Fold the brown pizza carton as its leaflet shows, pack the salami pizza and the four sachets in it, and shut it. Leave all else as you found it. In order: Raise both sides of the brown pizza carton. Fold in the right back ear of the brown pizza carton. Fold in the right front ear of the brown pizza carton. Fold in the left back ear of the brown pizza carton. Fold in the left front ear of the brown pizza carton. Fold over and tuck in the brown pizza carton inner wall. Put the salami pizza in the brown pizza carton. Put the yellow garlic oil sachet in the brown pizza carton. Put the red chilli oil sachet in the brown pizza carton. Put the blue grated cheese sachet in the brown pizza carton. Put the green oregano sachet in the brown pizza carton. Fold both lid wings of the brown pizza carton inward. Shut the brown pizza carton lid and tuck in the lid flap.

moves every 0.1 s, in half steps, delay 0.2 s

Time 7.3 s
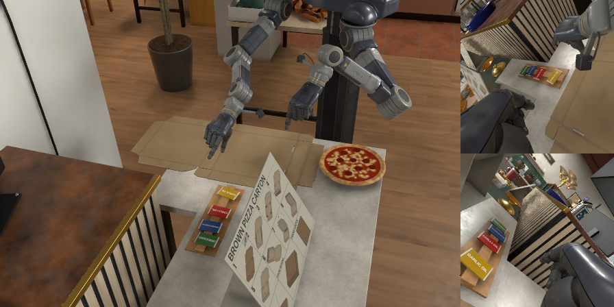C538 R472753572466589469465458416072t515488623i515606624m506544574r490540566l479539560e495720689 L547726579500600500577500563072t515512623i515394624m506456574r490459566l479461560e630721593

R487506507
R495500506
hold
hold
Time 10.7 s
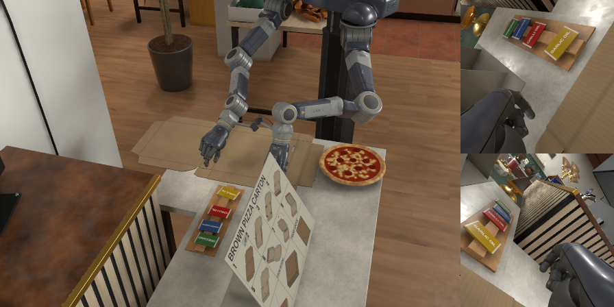C538 R468766574465589471464459416037t515511614i515583615m506544574r490540566l479539559e496723689 L527768554526596509557477579037t515489614i515418615m506456574r490459566l479461560e605723590

R502534504500502500500 L499534504
R502534504 L500534506
R502530504 L502530504
R502524504 L502524504
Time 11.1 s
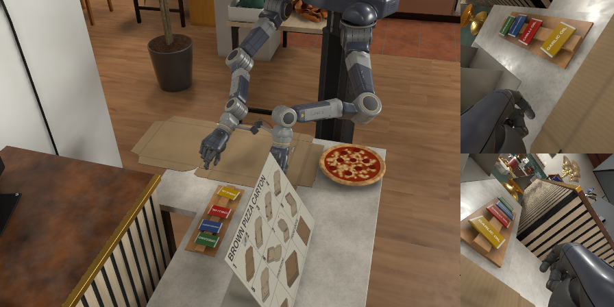C538 R468772574464589472464459416037t515511614i515583615m506544574r490540566l479539559e499725689 L527774554526596509557477579037t515489614i515418615m506456574r490459566l479461560e605726592

R500514503 L502516504
R500506503
Rt500499500
hold
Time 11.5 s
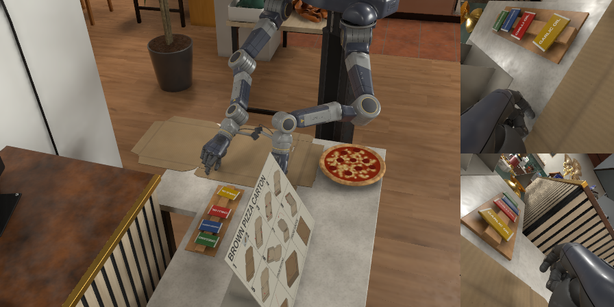C538 R468776574464589472464459416036t515512613i515583615m506544574r490540566l479539559e500725688 L527778555526596509557478579037t515489614i515418615m506456574r490459566l479461560e605727593

Li501499500
Rt501498501 L500502506
L503502511
R497504503 L509502520500504500500
Rt501497501 L518504528500508500500
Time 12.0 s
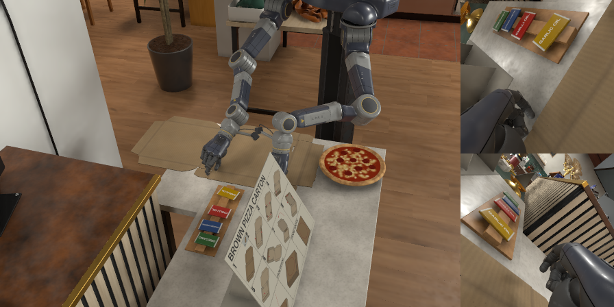C538 R468776574465589472464459416036t514512613i515583615m506544574r490540566l479539559e500725688 L527778555525596508557478579038t515489614i515417614m506456574r490459566l479461560e605728593

L522504535501514499500e530508506
Rt501497501 L525504543503518497500i500502500
L528504549501520499500i500502500
L529504554501522499500i501503500
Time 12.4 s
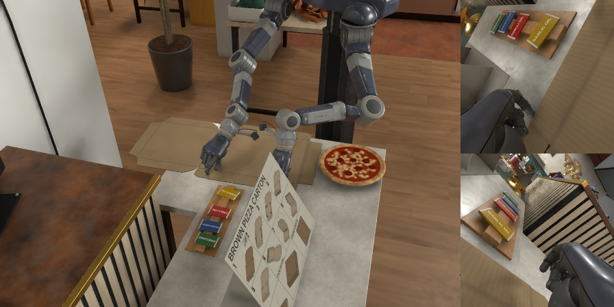C538 R468776574465589472463459416036t515512613i515583615m506544574r490540566l479539559e500725687 L531778560526597506563479575039t515489614i515415614m506456574r490459566l479461560e612730595

L527502559503522497500i501503501
L525502562503524497500
Rt501496502 L520502566501526499500e533510515
L518504569501528499500e529506513
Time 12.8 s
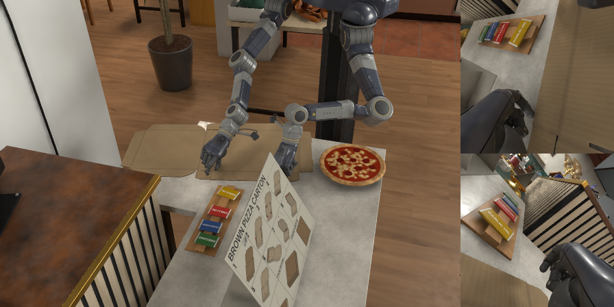C538 R468776574465589472463459416036t515512613i515583615m506544574r490540566l479539559e500725687 L536778571526596502574479564038t515489614i515417614m506456574r490459566l479461560e620734600

Rt502496502 L512504569503528497500
L508504571503528497500i501502501
Rt501495501 L504504569501526499500
L499504568501526499500
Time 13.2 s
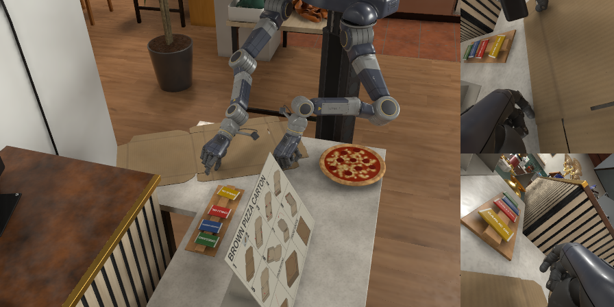C538 R468776574465589472464459416036t515512614i515583615m506544574r490540566l479539559e500725687 L539778584526596496585479548038t515489614i515417614m506456574r490459566l479461560e626736603

L495504567503526497500
L491504563503526497500
Rt501495500 L486504558503524497500
L485504554501522496500e481498491
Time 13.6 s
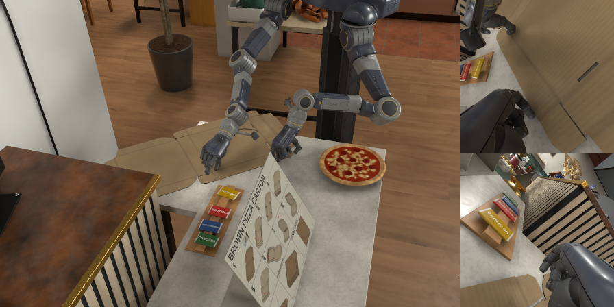C538 R468776574465589472464459416037t515511614i515583615m506544574r490540566l479539559e500725687 L539778597525596491593479531037t515489614i515418615m506456574r490459566l479461560e627737604

L485504549500520497500i501499500e480494489
L486504541501518499500
L488504530501512499500
L495502517501506499500i501497501
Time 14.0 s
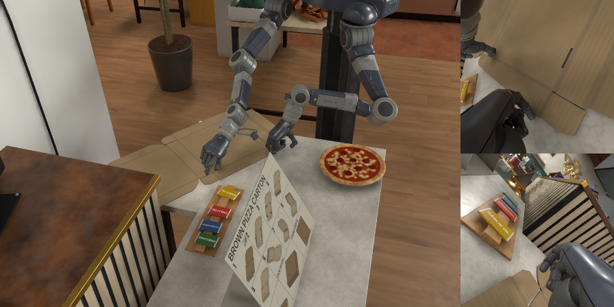C538 R468776574465589472463459416038t515510613i515583615m506544574r490540566l479539559e500725687 L535778607524596487596478517036t515489614i515420614m506456574r490459566l479461560e623737603

Rt502496501
Li501496501
Li501496501
R499494507 L499488504503504500500i501495501
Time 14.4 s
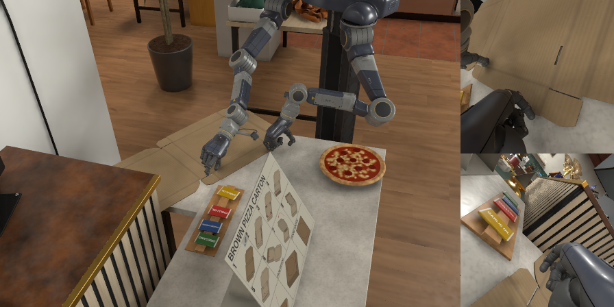C538 R468776574465589472464459416038t515510613i515583615m506544574r490540566l479539559e500725687 L534778609524596487597478514037t515489614i515419614m506456574r490459566l479461560e622737602

R499476513499500499500 L494460503503506503500
R500468535501500496500 L486452498510516512500i500498500
R501474572505500491500t499502500e450520571 L473470494522532526500i499501500
R502490603508498488500t498504500 L461488488529544536500i499502499
